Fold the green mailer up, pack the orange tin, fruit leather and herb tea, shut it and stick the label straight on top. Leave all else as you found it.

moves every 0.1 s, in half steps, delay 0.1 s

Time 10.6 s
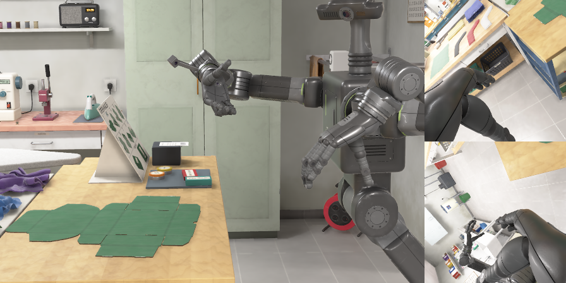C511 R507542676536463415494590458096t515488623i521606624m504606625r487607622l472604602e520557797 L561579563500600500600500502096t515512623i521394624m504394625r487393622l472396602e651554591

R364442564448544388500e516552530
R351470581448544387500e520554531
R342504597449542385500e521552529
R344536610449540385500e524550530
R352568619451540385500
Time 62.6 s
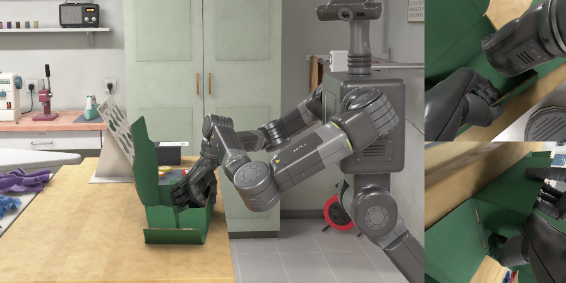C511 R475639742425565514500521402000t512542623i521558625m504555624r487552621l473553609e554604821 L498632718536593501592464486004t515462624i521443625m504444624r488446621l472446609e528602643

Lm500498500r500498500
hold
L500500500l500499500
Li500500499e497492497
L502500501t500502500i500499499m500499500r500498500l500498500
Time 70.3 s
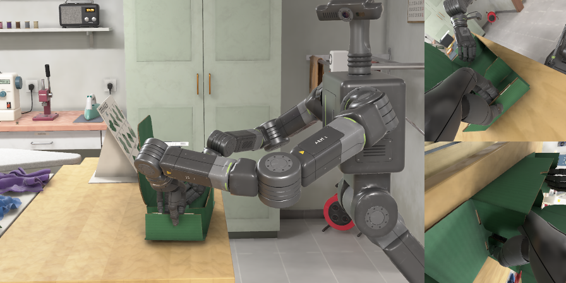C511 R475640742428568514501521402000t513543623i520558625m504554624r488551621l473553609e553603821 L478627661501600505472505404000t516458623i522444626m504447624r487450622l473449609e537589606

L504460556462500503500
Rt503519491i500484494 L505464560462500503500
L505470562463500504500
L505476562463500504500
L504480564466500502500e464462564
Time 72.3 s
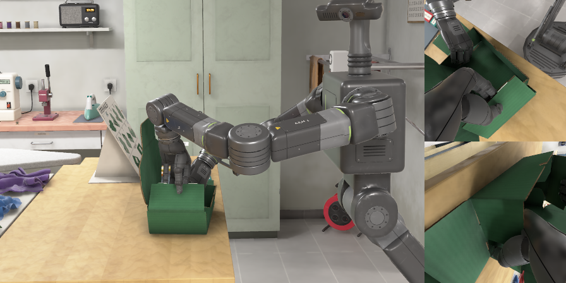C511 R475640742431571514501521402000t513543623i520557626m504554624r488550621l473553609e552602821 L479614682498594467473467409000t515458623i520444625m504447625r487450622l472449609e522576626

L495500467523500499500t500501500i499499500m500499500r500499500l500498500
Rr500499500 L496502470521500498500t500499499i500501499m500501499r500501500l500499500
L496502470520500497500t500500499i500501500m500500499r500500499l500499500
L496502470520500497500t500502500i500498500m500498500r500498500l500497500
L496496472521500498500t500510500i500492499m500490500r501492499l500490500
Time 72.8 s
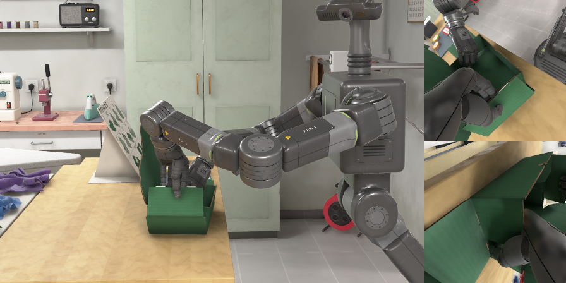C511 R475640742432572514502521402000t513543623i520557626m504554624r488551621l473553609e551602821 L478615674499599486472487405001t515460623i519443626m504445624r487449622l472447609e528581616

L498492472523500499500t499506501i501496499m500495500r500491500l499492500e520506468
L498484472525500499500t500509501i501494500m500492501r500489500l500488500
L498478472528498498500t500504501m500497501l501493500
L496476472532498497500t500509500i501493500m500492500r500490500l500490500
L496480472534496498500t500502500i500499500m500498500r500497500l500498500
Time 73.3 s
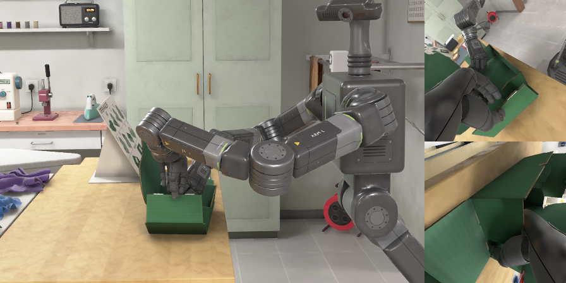C511 R475640742432572514502521402000t513543623i520557626m504554624r488551621l473553609e551602821 L478611668500600510473509404020t515470624i520435625m504436625r487436622l472433609e533583608

L496490470536494498500t500506500i500495500m500494500r500494500l500494500
L497502468536490498500t500502500i500498500m500498500r500498500l501498500
L496512465534488500500t500505500i500495500m500495500r500496500l501495500
L496516465534486500500t500503500i500498500m500498500l500498500
L495518467535486500500t500504500i500497500m500497500r500497500l500497500
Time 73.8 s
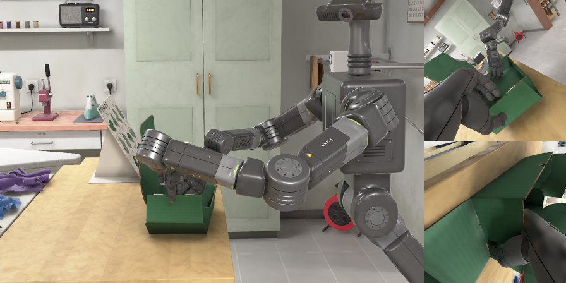C511 R475640742432572514502521402000t513543623i520557626m504554623r488551621l473553609e551602821 L477611660499592540480539410033t515477624i521429625m504429625r487429622l473427609e540590602

Rt502519492m500496499r500498499 L496518465535484500500i500498500m500498500r500497500l500498500
L496518465534484500500t500502500i500498500m500498500l500498500
L496520465534486498500t500503500i500498500m500498500r500498500l500497500
L495520467536486498500i500498500m500498500l500498500e526528497
L496518472534486500500
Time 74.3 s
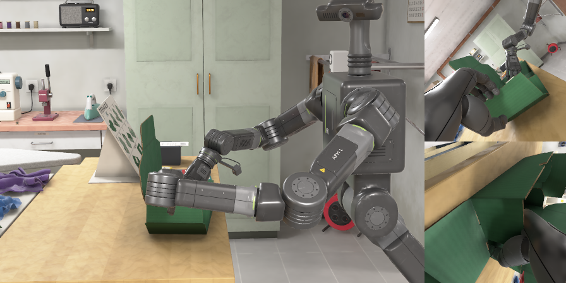C511 R476640742432572514502521402000t512542623i520557625m504554624r487550621l473553609e551602821 L476615652492574566492566425040t515481624i521426625m504426625r487425622l472423609e549599599

L497512482521490500500
L499504496
hold
hold
hold
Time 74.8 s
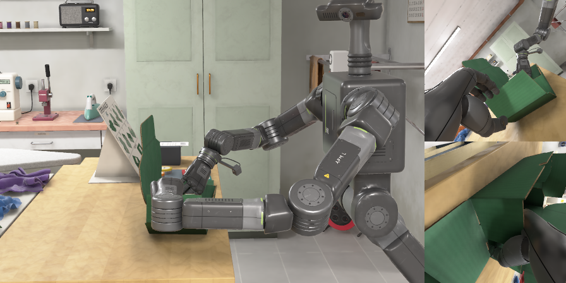C511 R476640742432572514502521402000t512542623i520557625m504554624r487550621l473553609e551602821 L476617649488565575496575434042t515482624i521425625m504425625r487425622l472423609e552603599

L540490506
L581480514498500499500
L592476521494496498500
L577480527491490495500e581482445
L556490537486484492500e564470452
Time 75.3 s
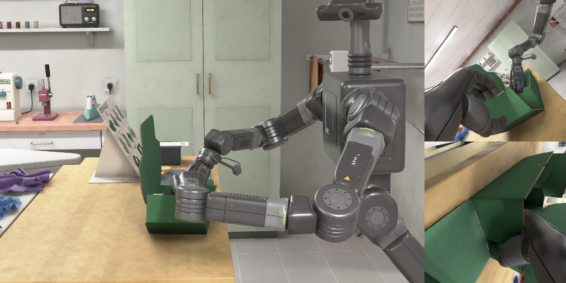C511 R475640742432572514502521402000t512542623i520557625m504553624r487550621l473553609e551602821 L490613652486568572498573431042t515482624i521425625m504425625r487425622l472423609e565603591

L538498547481478488500
L525500549477476485500
L523502549475474484500
L521502548475474486500
L523502551477474487500
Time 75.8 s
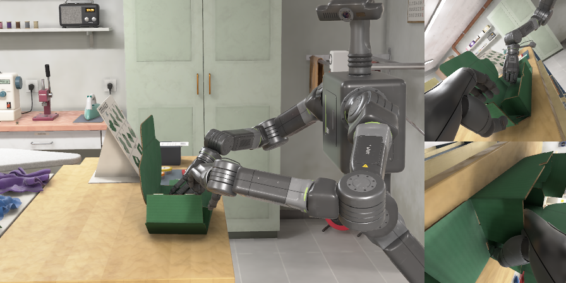C511 R475640742432572514502521402000t512542623i520557625m504553624r487550621l473553609e551602821 L499614663482582554521557421042t515482624i521425625m504425625r487425622l472423609e576594581

L518502551477474487500
Ri501485494m500497500r500499500 L514502552477474485500
L509504555477474485500
L502506555477474485500r500499500
Ri499487494 L494508555478472483500
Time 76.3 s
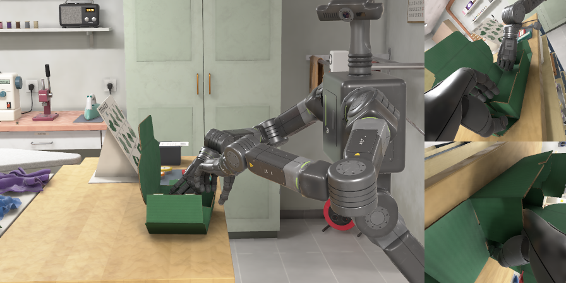C511 R475640742431571514502521402000t513542623i522557626m504553624r487550621l473553609e551602821 L504615675484593532545536418042t515482624i521425625m504425625r487425622l472423609e571587580

L487510557480472484500i500499500l500499500
L485510558480472484500
L482510559480470484500
L480512559480470484500
L483512558480472484500t500501500m500499500e419508582
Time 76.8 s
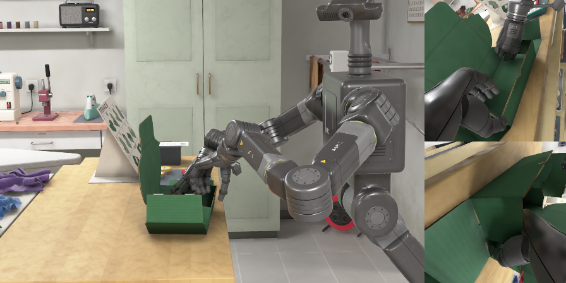C511 R475640742431571514502521402000t513542623i521557625m504553624r487550621l473553609e551602821 L501618689493599511568513428042t515482624i521424625m504425625r487424622l472422609e551594594

L485516552481474486500
L485524544484478489500
L488540528490488493500
L488548513495494496500
L486540504
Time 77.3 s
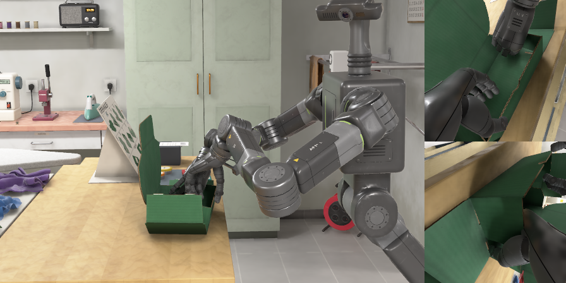C511 R475640743431571514502520402000t513542623i521557625m504553624r487550621l473553609e551602821 L497626699503600498581496441044t515483624i521424625m504424625r487424622l472422609e536596612

L483524501
R496516505503502497500 L481510501
R496518505502502499500 L481504501
R496518505502502501500 L485500502t499497500
hold
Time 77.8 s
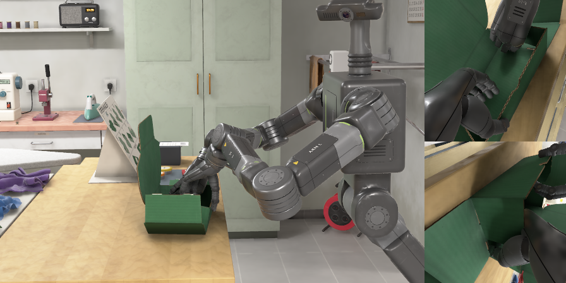C511 R475640743430571514501521402000t513542623i521557625m504553624r487550621l473553609e551602821 L494630700503600497581496442048t516486624i521424625m504424625r487424622l472422609e536599614

R497518503502500499500 L494500500t499494500
Lt499493500
Lt499492500
Lt498491500
Lt498490500
Rt501519492m500497499r501498499 L498500501501496496500t499495500i500501500m500501500r501504500l500505500
L499502502498488491500t500488498i500506499m500503499r501505500l500506500
L503502505497482489500t501482497i500509499m500505499r500505500
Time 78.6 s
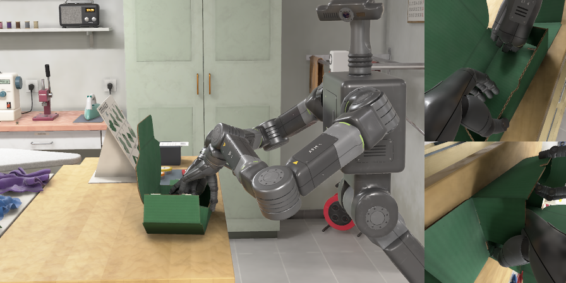C511 R475640743430570514501521402000t513542623i521557625m504553624r487550621l473553609e552603821 L493630700504600497582495442046t515485625i521424625m504424625r487425622l472423609e536599614

L505500506498480487500t502475494i500512497m500506498
L504500507498480487500t503481496i500506499m500503499
L503498509498480487500t504481495i500504499m500502499
R499518504 L503498509498480487500t504489498i500499501m500500501
L503498509498480485500t504487497i500501500m500501500
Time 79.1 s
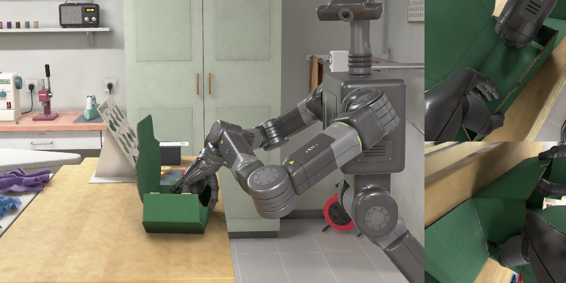C511 R475640743430570514501521402000t513542623i521557625m504553624r488549621l473553609e552603821 L496631700516599496589484457025t512473622i521436623m504430623r487430622l472428609e534599619

L504498507496480484500t504493498i500499500m500499500
L505498506496480486500t504491497i500501499m500501499
L505496506497484489500t503496499i500499500m500499500
L503496503t502494499i500501500m500501500
L502496501t501499501i500499501m500499501
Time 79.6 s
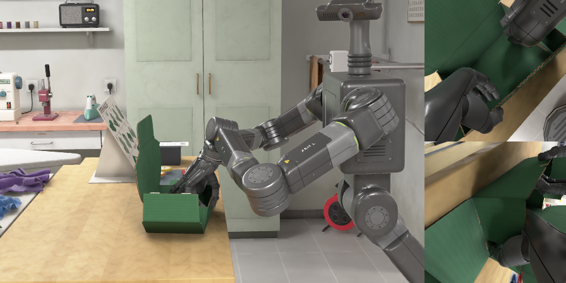C511 R475640743430570514501520402000t513542623i521557625m504553624r488549621l473553609e552603821 L498631701528596497592472473017t515466621i521436623m504430623r487430622l472428609e531599624

L502496499t501496499i500501500m500501500
L502496499t501495498i500501499
L502496499t502488496i500510498m500509499r500504500l500504500
L502496499500498500500r500508500l500508500
L501496498t501490497m500507499r500508500l500508500
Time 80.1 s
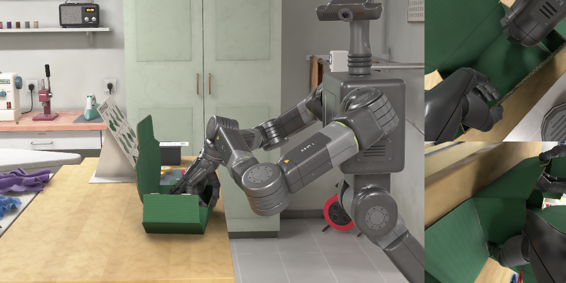C511 R475640743430570514501520402000t513542623i521557625m504553624r488550621l473553609e552603821 L499630701529596497592471474011t516461620i521439623m504432624r487430622l472428609e531599624

L504496501500498500500t501490497i500507499m500505500r500507500l500507500
R499518502503496497500 L510498503500494500500t501490496i499508498m500504500r500505500l500505500
R499518502503492497500 L515498506501490498500t501490496i499510497m500504500r500504500l500504500
R499518502502490499500 L517500507501488498500t501489496i499512497m500504500r500504500l500504500
R498518501502492499500 L515500506499488498500i500512496m500504499r500503500
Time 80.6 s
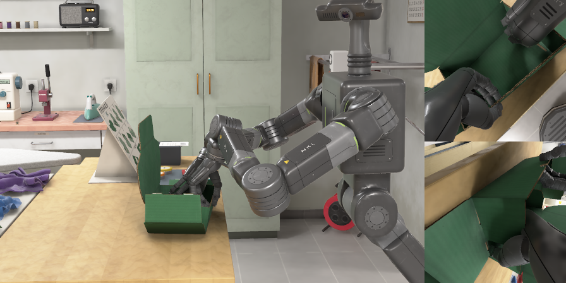C511 R475640743430570512504521402000t513542623i521557625m504553624r488549621l473553609e552602821 L500630702529596499593472479002t516458620i520441624m504441623r487441622l472439609e531600625

L513502504499492498500t501487495i500513496m500504499r500503500l501503500e498498506
L508506502499494498500t502485494i500513496m500505499r500503500l501503500
L502508501501498496500
L498510499500500492500
L496512499499502489500t501484493m500503499
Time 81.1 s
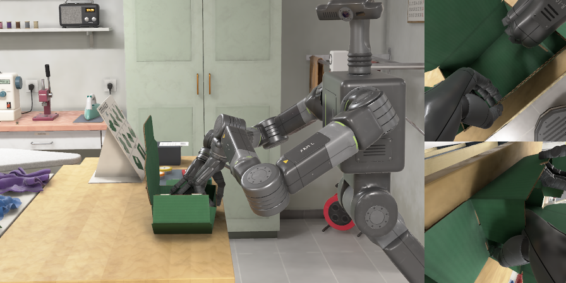C511 R475640742429570509507521402000t513542623i521557625m504553624r488550621l473553609e552601822 L502630703530596501595471486001t516459622i521443625m504444624r487446622l473444609e531600626

L496510499499500489500t501483493
L498510499
hold
Lt501481491i499510496m500501500
hold
R499518504503500497500
R497516503503500490500
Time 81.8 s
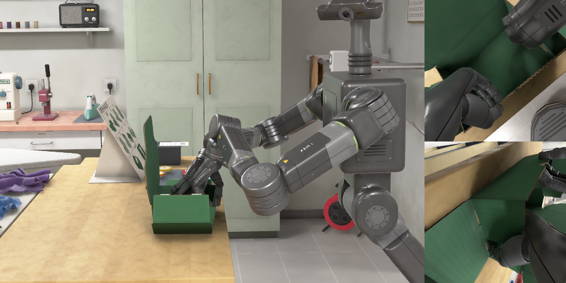C511 R475640742429570509507521402000t513542623i521557625m504553624r488550621l473553609e552601822 L502630703534594502593467486001t516461622i521444624m504445623r487446622l473444609e531600627

R496514505503500482500
R496512505502500478500 L496510499499504496500
R494512505502500478500 L493512502499506496500
R497512503503500484500 L491514502499506496500
L493514504m500499501
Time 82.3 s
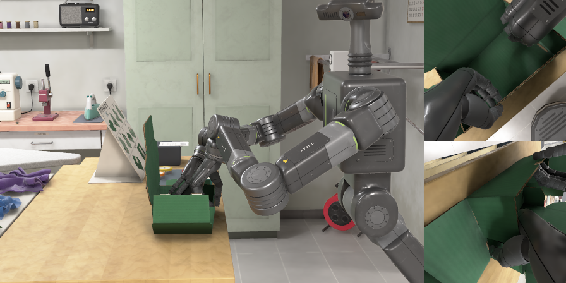C511 R475640743437577509510520403000t512542623i521557625m504553624r488549620l473553609e548599820 L501630703534594501593466484001t516461622i521445624m504445623r487446622l473444609e530600627

R499516504501500502500r499500500 L495514503499504496500
R499516502501500511500 Lt502481492m500502499
R501518502501502517500
R501518502501502517500
R499516504502500509500
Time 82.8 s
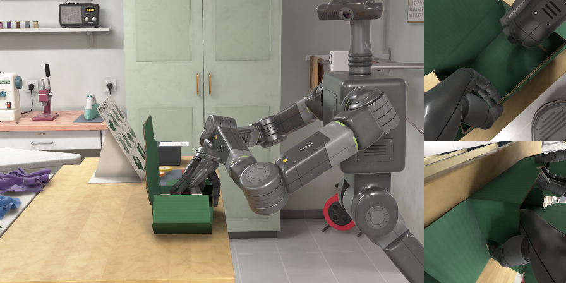C511 R475640742430571509508521403000t512542623i521557625m504553624r487550621l473553609e552601822 L500630704535593500592465482000t516461622i521446623m504446623r487446622l473444609e530599627

hold
R497514503503500497500i499487495m501497498r501498499
hold
Li500508497m501500500
Lt501490497i500504499
L501512502t500499500i499500500m499500500
L501510502t500501500i500499500m499499500r500499500l500499500
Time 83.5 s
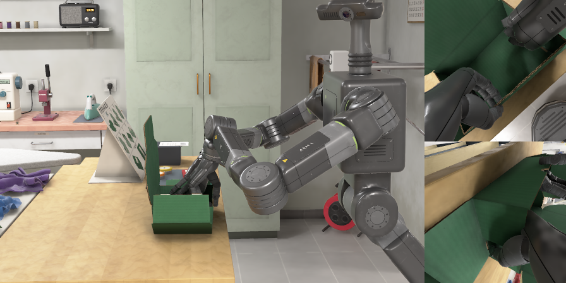C511 R475640743427568509508521403000t512542623i521557625m504554624r488550621l473553609e552601822 L500630704536593500592465482001t516462622i521446623m505446623r487446622l473444609e530599627

hold
L502506501
L504504501t500499499i500497501m500499500r500498500l500498500
L504502501t500501499i500493501m500496500r500496500l500496500
L504502501t500502499i500493501
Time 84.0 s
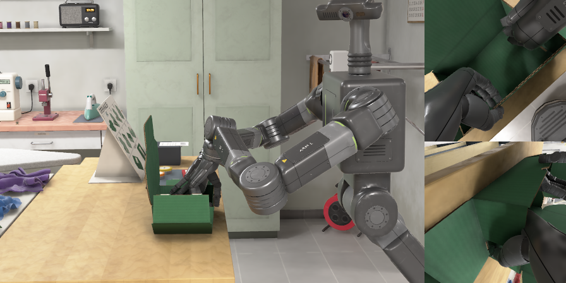C511 R475640743427568509508521403000t512542623i521557625m504554624r488550621l473553609e552601822 L500631704536593500592464482005t516464622i520445623m503444623r487444622l473442609e530600628

L505486497i500493501r500497500l500497500
L504454493t500501500i500497501
L507440483502506507500t500503502i500498501m500495501r500494500l500494500
L510452474506514514500t500504502i500498501m500494501r500493500l500493500
L513470464509522517500t500506502i500496501m500494502r500493500l500493500
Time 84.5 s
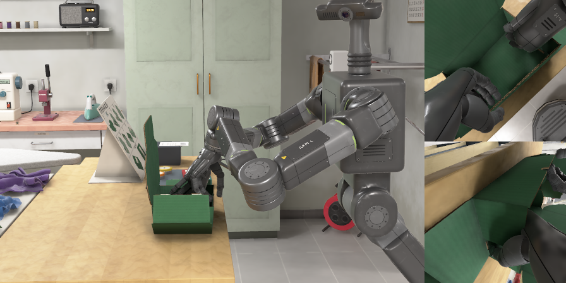C511 R475640743427568509508521402000t512542623i521557625m504554624r488550621l473553609e552601822 L502623702533594500592468479014t515467623i521437625m503439624r487438622l473436609e529597627

L516482461511526520500m500496501
L517488457510528524500t500504501i500496500m501496501r500497500l500497500
L517490457512530524500
L515488456512530524500t500503500i500497500m500497500r500498500l500497500
L516488459512530524500l500498500
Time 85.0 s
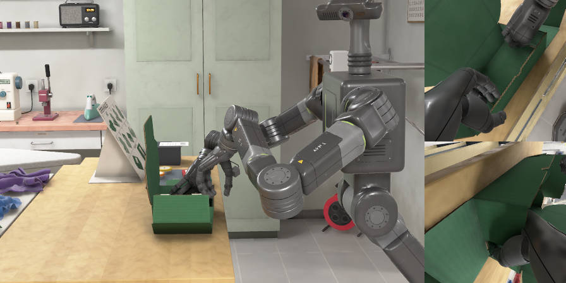C511 R475640743427568509508521403000t512542623i521557625m504554624r488550621l473553609e552601822 L506619692514599503588489455026t515473624i521432625m504432625r487432622l473430609e538597610

L516490459512528524500t500503500i500498500m500498500r500498500l500498500
L515490456512528524500
L513490456512530522500t500503500i500498500m500498500r500497500l500498500
L513490458514530523500
L509492457515528521500t500502500i500498500m500498500l500498500
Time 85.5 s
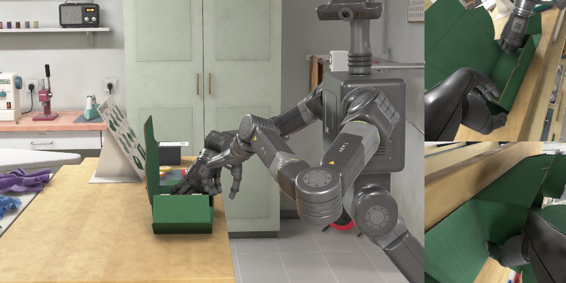C511 R475640743427568509508521403000t512542623i521557625m504554624r488550621l473553609e552601822 L509616681493599512573513433033t515477624i521430625m504429625r487429622l473427609e556594591

L504494457517528520500
L496494457519528520500t500501500i500498500r500499500l500498500
L490496457522528519500m500499500l500499500
L485496458522528517500t500501500m500499500r500499500l500499500
L481498459525526516500t500501500
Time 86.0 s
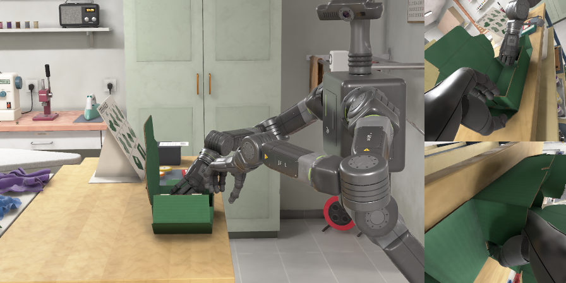C511 R475640743427568509508521403000t512542623i521557625m504554624r488550621l473553609e552601822 L509614671481593531550537421036t515479624i521427625m504427625r487427622l472425609e577584577

L480498461525526516500t500502500i500499500m500499500r500499500l500499500e530514496
L479498458525526516500e522534504
L480498461525528516500m500499500r500499500l500499500
L478496460524528518500l500499500
L478496460524528518500t500501500i500499500m500499500r500499500l500499500
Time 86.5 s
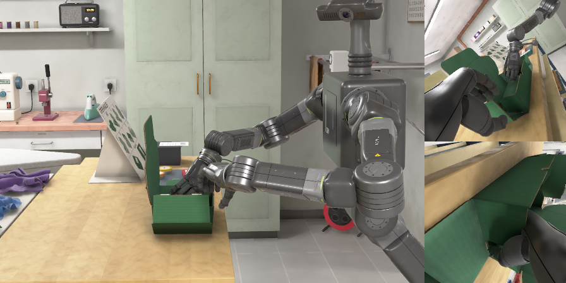C511 R475640742427568509508521403000t512542623i521557625m504554624r488550621l473553609e552601822 L504613660479581555525559423039t515480624i521426625m504426625r487426622l472424609e584587577

L477498460525528516500l500499500
L467502465521524515500
L446508471516518511500
L425516480508512507500
L403522488
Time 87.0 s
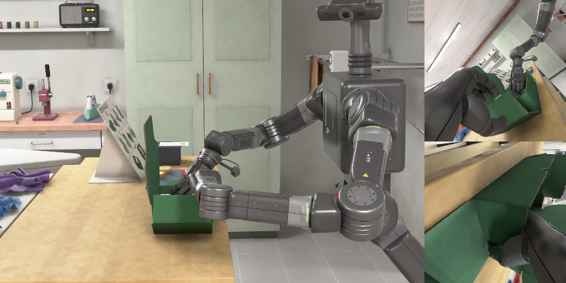C511 R475640742427568509508521403000t512542623i521557625m504554624r488550621l473553609e552601822 L495613651482566573501574433041t515481624i521425625m504425625r487425622l472423609e577601584

L412520495e417508546
L451510498
R499514504
L498500499500498500500
hold
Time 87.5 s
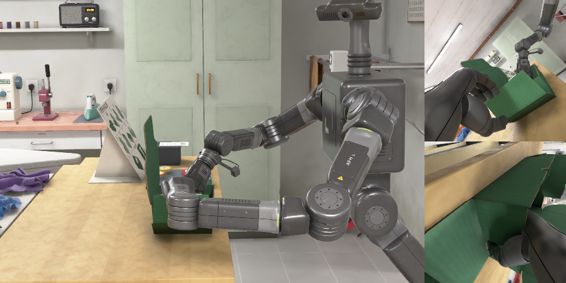C511 R475640742427568509508521403000t512542623i521557625m504554624r488550621l473553609e552601822 L481617650483566573500574433041t515481624i521425625m504425625r487425622l472423609e561604593

hold
L500526527502500501500t500501500i500499500m500499500r500499500l500499500
L501548552504498501500
L504546564508496502500m500499500
Rt502520492 L502524557509494505500t500502500i500498500m500498500r500498500l500498500
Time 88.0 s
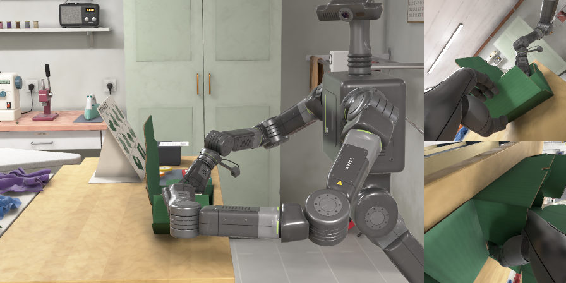C511 R475640742427568509508521403000t512542623i521557625m504554624r488550621l473553609e552601822 L481623656482564575500576435042t515482624i521424625m504425625r487424622l472422609e561607596

L503508553510492507500
L503502553512488510500t500503500i500497500m500498500r500497500l500497500e519526512
L504500551510486509500
L502502551505486510500t500502500i500497500m500498500r501498500l500498500
L500502550497486510500
